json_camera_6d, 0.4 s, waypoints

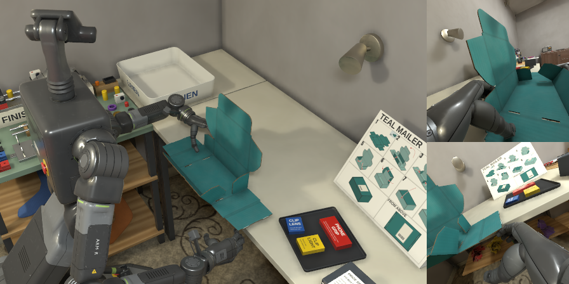R 26 298 1531, -7 -23 97, 99 -11 5, 80, tips 15 -1 124, 21 94 125, 4 95 125, -13 95 122, -28 95 107. L -22 17 1830, 25 97 -6, -83 25 49, 74, tips 27 -5 123, 21 -94 125, 4 -94 125, -12 -95 122, -28 -95 107. Base. Camera 1894, -2 -80 -60
{"right": {"position": [0.026, 0.298, 1.531], "rotation": [-0.093, -0.969, -0.231, 0.993, -0.106, 0.046], "gripper": 0.080, "thumb": [0.015, -0.001, 0.124], "index": [0.021, 0.094, 0.125], "middle": [0.004, 0.095, 0.125], "ring": [-0.013, 0.095, 0.122], "little": [-0.028, 0.095, 0.107]}, "left": {"position": [-0.022, 0.017, 1.830], "rotation": [-0.492, 0.073, -0.867, -0.834, 0.247, 0.494], "gripper": 0.074, "thumb": [0.027, -0.005, 0.123], "index": [0.021, -0.094, 0.125], "middle": [0.004, -0.094, 0.125], "ring": [-0.012, -0.095, 0.122], "little": [-0.028, -0.095, 0.107]}, "base": [0.000, 0.000, 0.000]}

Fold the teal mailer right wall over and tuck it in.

{"right": {"position": [0.028, 0.284, 1.517], "rotation": [-0.144, -0.961, -0.235, 0.979, -0.173, 0.105], "gripper": 0.080, "thumb": [0.014, -0.001, 0.124], "index": [0.021, 0.094, 0.125], "middle": [0.004, 0.095, 0.125], "ring": [-0.013, 0.095, 0.121], "little": [-0.028, 0.096, 0.107]}, "left": {"position": [-0.025, 0.035, 1.836], "rotation": [-0.502, 0.078, -0.861, -0.825, 0.254, 0.504], "gripper": 0.090, "thumb": [0.011, 0.011, 0.119], "index": [0.021, -0.092, 0.125], "middle": [0.004, -0.094, 0.125], "ring": [-0.012, -0.095, 0.122], "little": [-0.028, -0.095, 0.106]}, "base": [0.000, 0.000, 0.000]}
